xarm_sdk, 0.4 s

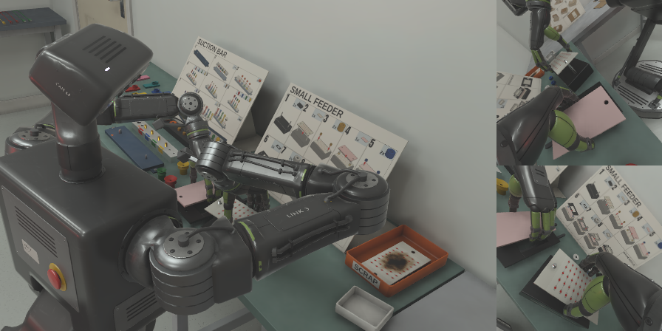R 392 -14 889, 2 -4 -100, 99 10 2, 78, tips 15 0 125, 21 92 126, 5 93 125, -12 89 121, -27 90 109. L 451 180 844, -5 0 -100, 24 97 -1, 79, tips 15 -1 125, 21 -95 125, 4 -95 125, -12 -95 122, -27 -91 108. Base. Camera -315 -624 1563, 66 56 -50, 67 -74 5
right.set_servo_cartesian([391.6, -13.9, 888.7, 179.0, 2.3, 95.7])
right.set_gripper_position(690)
right.move_thumb(15.3, -0.3, 124.7)
right.move_index(20.8, 92.5, 125.6)
right.move_middle(4.9, 92.9, 125.4)
right.move_ring(-12.5, 88.7, 121.4)
right.move_little(-27.5, 90.4, 108.8)
left.set_servo_cartesian([451.4, 179.7, 843.6, -179.3, -3.0, 166.1])
left.set_gripper_position(703)
left.move_thumb(15.1, -0.6, 124.8)
left.move_index(20.9, -94.9, 125.3)
left.move_middle(4.2, -95.2, 124.9)
left.move_ring(-12.3, -95.4, 121.8)
left.move_little(-27.2, -90.9, 108.5)
base.move(0.0, 0.0, 0.0)

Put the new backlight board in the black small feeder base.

right.set_servo_cartesian([391.7, -14.3, 886.4, 179.4, 5.3, 95.7])
right.set_gripper_position(560)
right.move_thumb(15.7, 32.5, 122.7)
right.move_index(20.8, 75.2, 125.7)
right.move_middle(4.2, 82.7, 124.9)
right.move_ring(-12.1, 86.3, 121.5)
right.move_little(-27.4, 90.6, 108.9)
left.set_servo_cartesian([451.4, 179.4, 843.9, -179.3, -3.0, 166.1])
left.set_gripper_position(571)
left.move_thumb(14.8, -13.6, 125.5)
left.move_index(20.5, -88.9, 125.9)
left.move_middle(4.3, -91.2, 124.8)
left.move_ring(-12.3, -94.0, 121.9)
left.move_little(-27.1, -90.8, 108.5)
base.move(0.1, 0.1, 0.0)
